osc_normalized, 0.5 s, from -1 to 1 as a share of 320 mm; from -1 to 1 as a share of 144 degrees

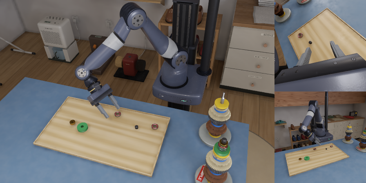R 473 -197 132, 26 66 -70, 93 -36 0, 63. Base. Camera 1192 248 1017, -67 -29 -68, -34 94 -6

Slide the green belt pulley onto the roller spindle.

[0.100, -0.380, -0.133, -0.002, 0.001, -0.042, -0.14, 0.000, 0.000, 0.000]
